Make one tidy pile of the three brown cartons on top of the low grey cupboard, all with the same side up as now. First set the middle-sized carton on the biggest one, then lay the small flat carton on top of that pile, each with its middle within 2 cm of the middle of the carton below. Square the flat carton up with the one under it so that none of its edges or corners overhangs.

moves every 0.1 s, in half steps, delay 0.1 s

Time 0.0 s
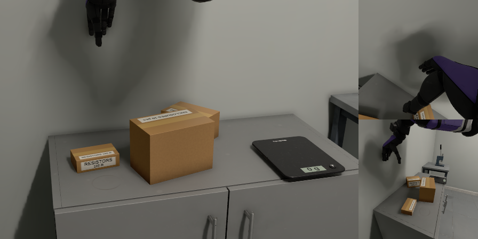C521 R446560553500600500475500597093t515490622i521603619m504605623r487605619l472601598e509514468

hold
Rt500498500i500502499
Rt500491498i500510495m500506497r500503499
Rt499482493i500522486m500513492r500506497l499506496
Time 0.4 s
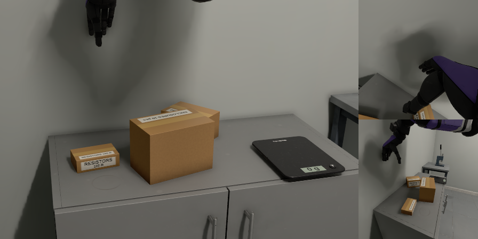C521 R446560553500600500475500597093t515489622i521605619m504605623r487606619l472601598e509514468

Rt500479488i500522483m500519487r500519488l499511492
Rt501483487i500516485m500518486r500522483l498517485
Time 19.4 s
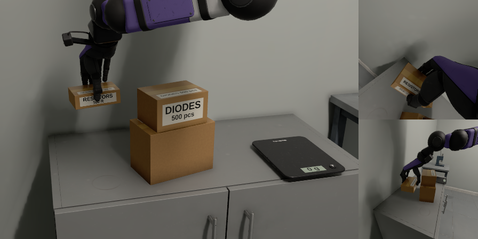C521 R448583516500600500459500591065t515508622i521589623m504588623r487588619l472585606e527518446

R569422499500494500500
R582434500500494500500
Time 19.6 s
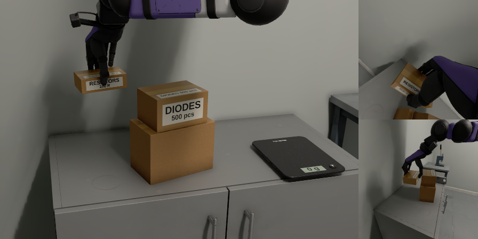C521 R454574516500600500458500591065t515508622i521589623m504588623r487588619l472585606e531520445

R595456499499494498500
R601478499499492498500
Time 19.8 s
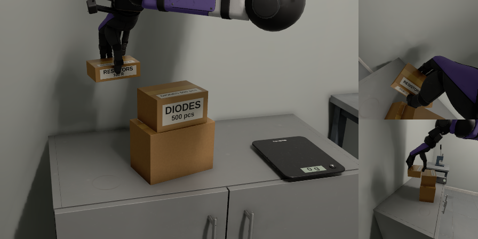C521 R462567516499600500456499590065t515508622i521589623m504588623r487588619l472585606e537522442

R603498498499492498500
R603508498500492500500
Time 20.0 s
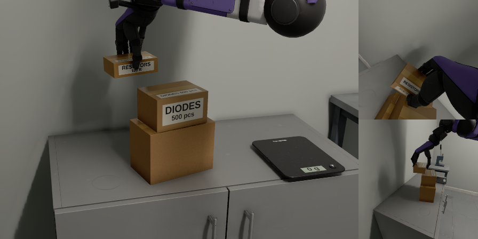C521 R473566516500600500453500588065t515508622i521589623m504588623r487588619l472585606e545524440

R599522497500492500500
R591536499500494500500t499519498i499491501m501496500
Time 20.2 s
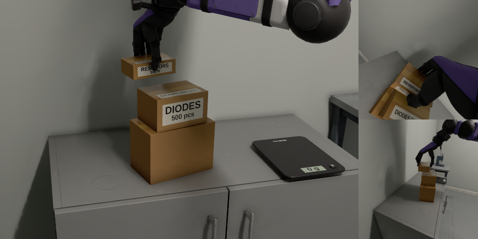C521 R483567515500600500450500587065t515508622i521589623m504588623r487588619l472585606e554525435

R564536497500496500500
R538524497
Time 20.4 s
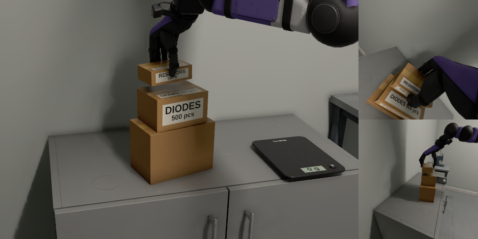C521 R492571515501600500449500586065t515508622i521589623m504588623r487588619l472585606e560525429

R515510500
hold
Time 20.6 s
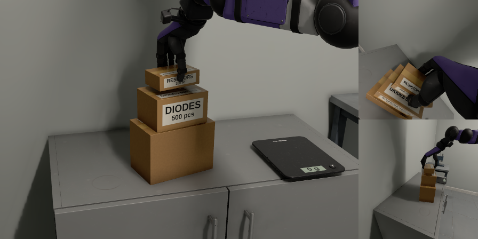C521 R495573515500600500448500586065t514508622i521588623m504588623r487588619l472585606e563525426

hold
hold
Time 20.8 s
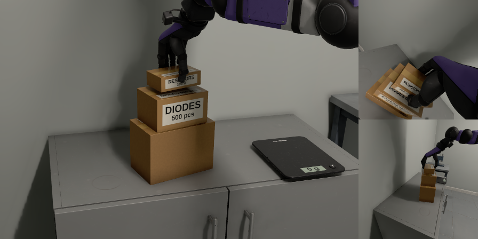C521 R496573515500600500448500586065t514508622i521588623m504588623r487588619l472585606e563525426

R500504496
R501508491
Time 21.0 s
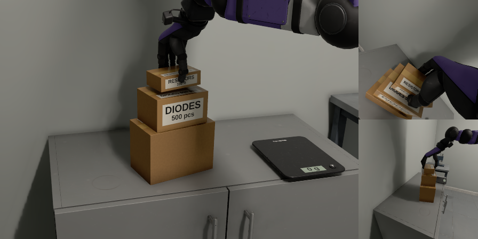C521 R496573515500600500448500586065t514508622i521588623m504588623r487588619l472585606e563525426

R501510493t501519498i500492501m500496500
R499510498t501514499i500494501m500497500
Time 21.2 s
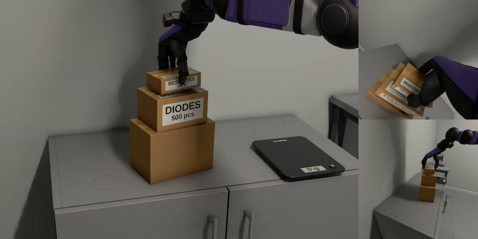C521 R496575514500600500448500586065t514508622i521588623m504588623r487588619l472585606e563525425

R498508501t500505500i500498500m500499500r500499500
R500506500t500499500i500501500m500501500r500501500l500501500
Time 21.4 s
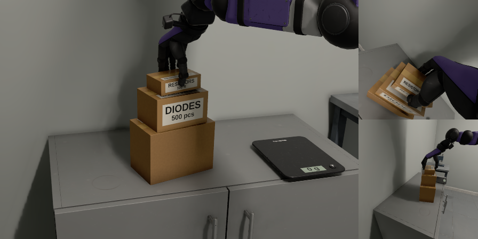C521 R496576514501600500448500586066t515508623i521589623m504588623r487588619l472585606e564525425

R500502500t500498500i500502500m500502500r500503500l500502499
Rt500498500i500503499m500504500r500504500l500503499
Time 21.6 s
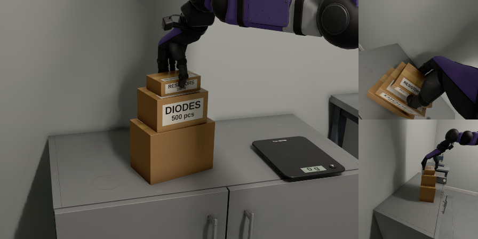C521 R496576514500600500448500586068t515506623i521590623m504589623r487589619l472586605e564525425

Rt500497500i500504499m500505500r500505500l500504499
Rt500488499i500511497m500511500r500508500l500509497
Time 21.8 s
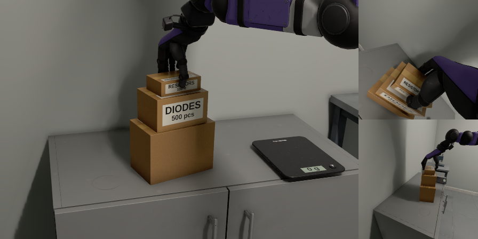C521 R496576514500600500448500586072t514505623i521591622m504591623r487591619l472587605e564525425

Ri500509498m500510500r500510500l500508497
Rl500507497
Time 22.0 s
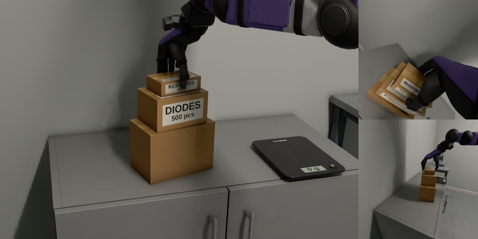C521 R496576514500600500448500586085t514498622i521598621m504597623r487596619l472593603e564525425

Rr500504500l499505497
R500492500
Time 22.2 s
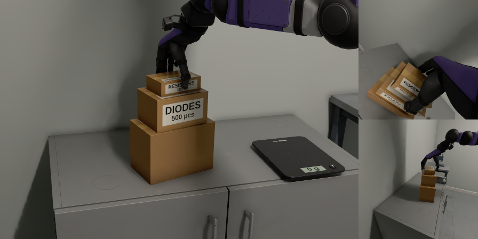C521 R496576514501600500448500586093t514493622i521601620m504601623r487602619l472597601e564525425

R497480499
R488450497
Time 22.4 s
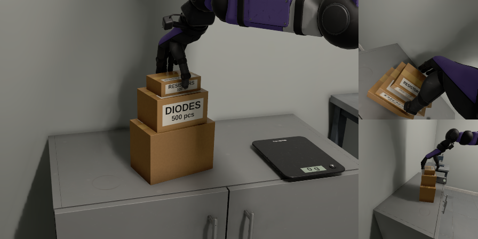C521 R496576514501600500448500586093t514493622i521601620m504602623r487602619l472599600e564525425

R474426494
R461424490
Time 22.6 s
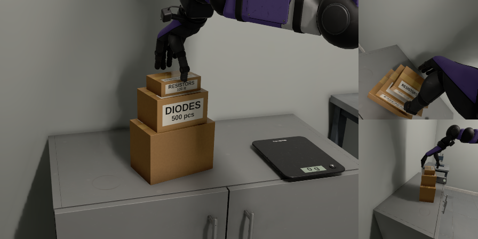C521 R494569513500600500448500586093t514493622i521601620m504602623r487602619l472599600e563525426

R455440486
R453450485
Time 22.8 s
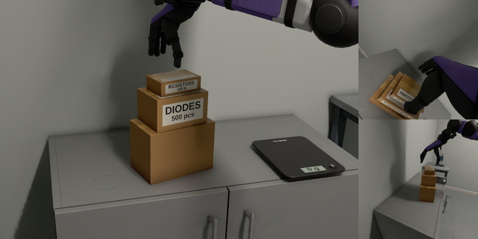C521 R490562512500600500448500586093t514493622i521601620m504602623r487602619l472599600e561525429

R440458482
R426470475
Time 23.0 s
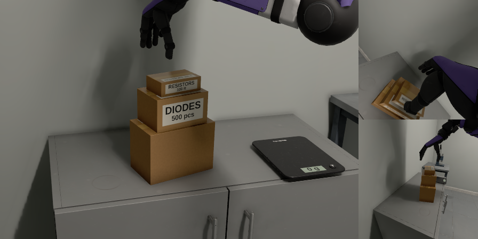C521 R485557511500600500448499586093t514493622i521601620m504602623r487602619l472599600e557525432

R433484476
R457494486
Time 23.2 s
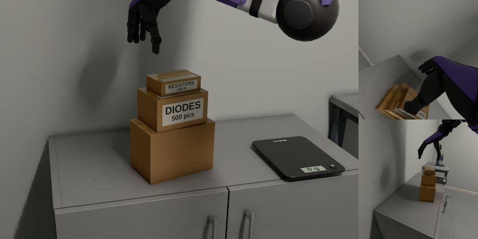C521 R477554508500600500448499585093t514493622i521601620m504602623r487602619l472599600e549525436

R482500494
hold
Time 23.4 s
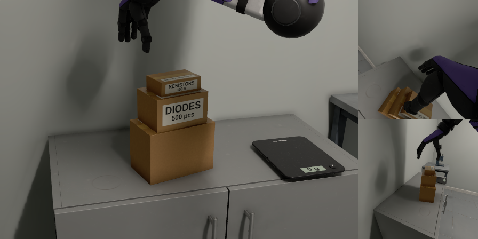C521 R474554506500600500448500586093t514493622i521601620m504602623r487602619l472599600e544524438

hold
hold
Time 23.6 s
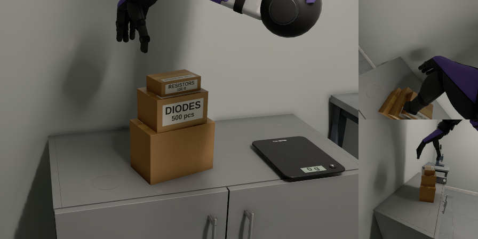C521 R473554506500600500448500585093t514493622i521601620m504602623r487602619l472599600e543524438

hold
hold
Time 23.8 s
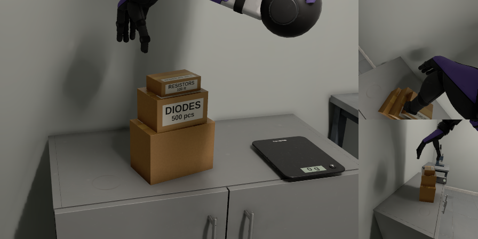C521 R473554506500600500448500586093t514493622i521601620m504602623r487602619l472599600e543524438

hold
hold
